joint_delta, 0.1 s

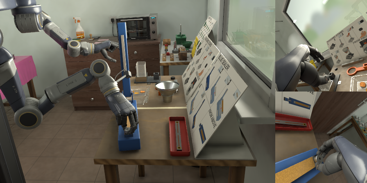R joints -35 19 22 94 -40 -91 56, 493 -190 84, 0 0 -100, 62 -79 0, 18, tips 14 29 124, 24 62 125, 6 62 125, -10 41 56, -22 41 51. L joints 95 84 -133 121 -46 -53 124, 459 378 220, 68 17 -71, -69 -18 -70, 47, tips 15 -16 124, 23 -77 126, 6 -78 126, -10 -40 66, -22 -39 59. Torso joints 635. Base. Camera 511 -1008 554, 3 93 -37, 100 -6 -7

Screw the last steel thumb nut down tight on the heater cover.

R476573533415412414659485t502510498i499495499m500496498r500500500l500500500 L501500500502500499499499i500500500m500501499r500500500l501500500 B500500500
